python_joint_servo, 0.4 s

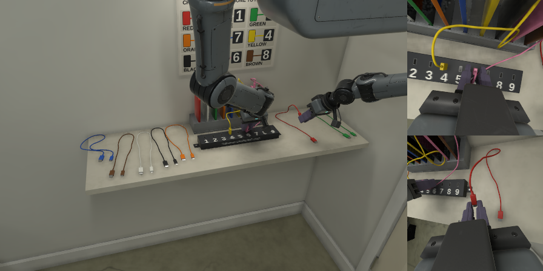R joints -24 29 -13 98 -19 -25 35, 359 -243 889, 55 29 -79, 25 -95 -18, 11. L joints 14 -1 -64 58 23 -49 45, 437 -35 837, 50 -1 -87, -1 -100 1, 21. Torso joints 748. Base. Camera -553 434 1514, 80 -23 -56, -27 -96 1
right.servo_j([-0.418, 0.504, -0.225, 1.708, -0.336, -0.428, 0.618])
right.gripper.move(0.011)
left.servo_j([0.242, -0.015, -1.117, 1.016, 0.395, -0.855, 0.789])
left.gripper.move(0.021)
torso.move(0.748)
base.move(0.000, 0.000, 0.000)

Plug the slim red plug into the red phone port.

right.servo_j([-0.428, 0.477, -0.274, 1.659, -0.248, -0.106, 0.437])
right.gripper.move(0.000)
